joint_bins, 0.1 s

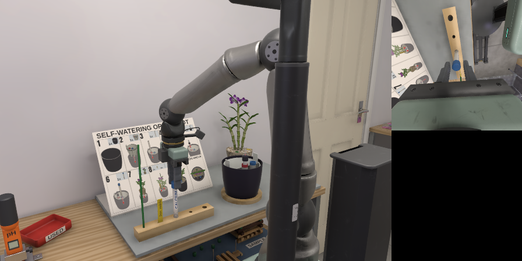R joints -35 1 -13 123 0 56 -63, 376 137 163, 0 0 -100, -100 9 0, 32. Torso joints 504. Base. Camera -413 550 562, 82 -51 -25, -54 -84 -2

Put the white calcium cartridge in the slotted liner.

128 128 128 128 128 128 128 0 128 128 128 128
